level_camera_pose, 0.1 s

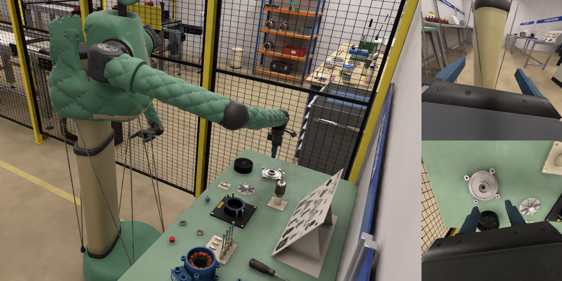R 404 874 1533, -1 100 0, -15 -1 -99, 57. L -403 1040 1886, -52 -4 -86, -85 11 51, 110. Base. Camera 1036, 3 47 88, 100 -7 0
R601718633499600500485499401057 L399760721448496414415511551110 B500500500

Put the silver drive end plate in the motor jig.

R604731637500600500485500401057
